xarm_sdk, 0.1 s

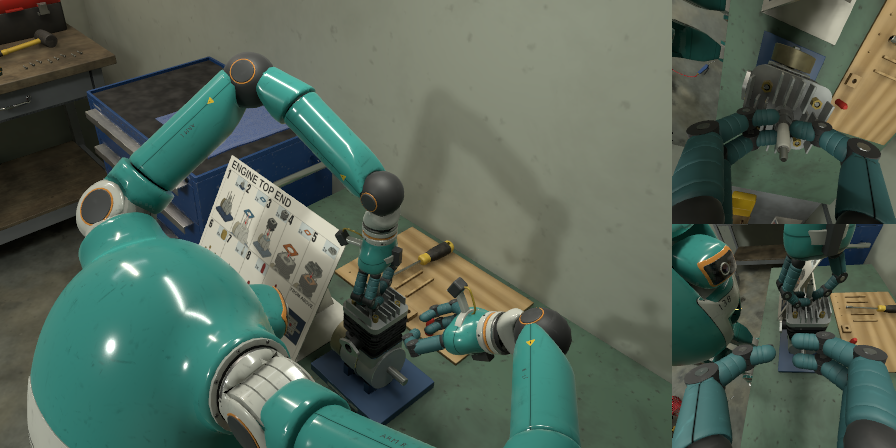R 319 -217 288, -7 83 -56, 100 7 -1, 16, tips 0 -17 129, 12 16 130, -12 16 131. L 362 -80 229, 1 0 -100, 96 29 2, 8, tips 0 14 129, 12 -13 131, -12 -10 130. Base. Camera -235 -659 1017, 52 61 -60, 76 -65 0
right.set_servo_cartesian([318.9, -217.0, 288.0, -178.7, -56.0, 93.1])
right.set_gripper_position(105)
right.move_thumb(0.0, -16.9, 129.2)
right.move_index(11.5, 15.5, 130.3)
right.move_middle(-11.5, 15.9, 130.5)
left.set_servo_cartesian([361.9, -79.9, 228.7, 179.1, 0.0, 107.1])
left.set_gripper_position(57)
left.move_thumb(0.0, 14.1, 129.2)
left.move_index(11.5, -12.7, 131.1)
left.move_middle(-11.5, -10.1, 130.5)
base.move(0.0, 0.0, 0.0)

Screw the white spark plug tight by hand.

right.set_servo_cartesian([319.4, -216.8, 287.6, -178.6, -56.0, 93.0])
right.set_gripper_position(106)
right.move_thumb(0.0, -17.7, 129.3)
right.move_index(11.5, 15.9, 130.2)
right.move_middle(-11.5, 16.0, 130.5)
left.set_servo_cartesian([362.8, -80.1, 228.7, 178.9, -0.4, 82.1])
left.set_gripper_position(0)
left.move_thumb(0.0, 8.7, 126.0)
left.move_index(11.5, -5.8, 128.0)
left.move_middle(-11.5, -6.5, 128.3)
base.move(0.1, 0.0, 0.0)
